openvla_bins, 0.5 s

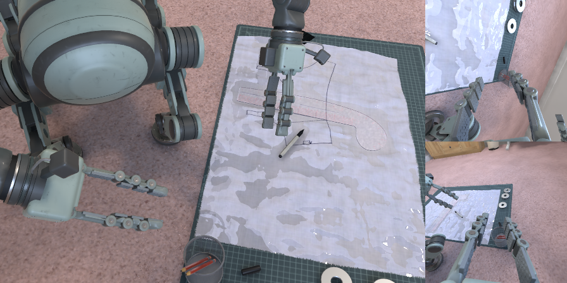R -91 94 574, 84 26 48, -12 94 -31, 34. L 130 -38 827, -9 97 24, 28 25 -93, 56. Camera 850, 2 -62 -79

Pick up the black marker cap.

138 126 141 146 134 147 76 117 170 126 132 201 141 124
